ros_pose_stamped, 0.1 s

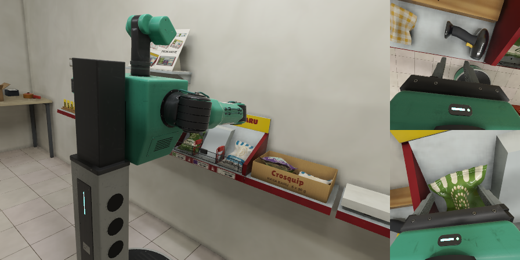R 636 157 81, 81 0 -58, 0 -100 -1, 110. L 502 405 129, 25 0 -97, 1 -100 0, 44. Base. Camera -554 -712 496, 78 57 -26, 60 -79 8
right_pose: {position: {x: 0.6362, y: 0.1574, z: 0.0808}, orientation: {x: -0.889, y: 0.002, z: -0.458, w: 0.003}}
right_gripper: {position: 0.1096}
left_pose: {position: {x: 0.5015, y: 0.4055, z: 0.1293}, orientation: {x: 0.992, y: 0.004, z: 0.128, w: 0.002}}
left_gripper: {position: 0.0445}
base: {forward: 0.0000, left: 0.0000, turn_left: 0.000}

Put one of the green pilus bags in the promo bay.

right_pose: {position: {x: 0.6126, y: 0.1569, z: 0.0980}, orientation: {x: -0.890, y: 0.002, z: -0.456, w: 0.003}}
right_gripper: {position: 0.1100}
left_pose: {position: {x: 0.5013, y: 0.4054, z: 0.1294}, orientation: {x: 0.992, y: 0.004, z: 0.129, w: 0.001}}
